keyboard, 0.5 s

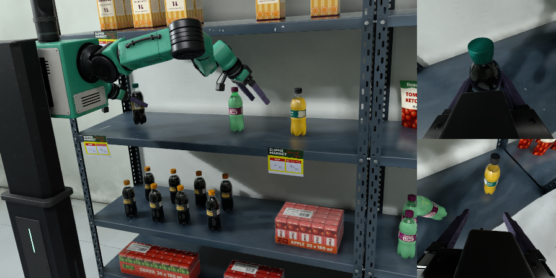R 153 321 1418, 55 78 30, 48 0 -88, 80. L -331 382 1766, 62 53 58, 68 0 -73, 56. Camera 1348, -2 31 95, 100 8 0

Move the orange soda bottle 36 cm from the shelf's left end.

R> d61 f51 w41 i6 e13 l14 L> d1 x5
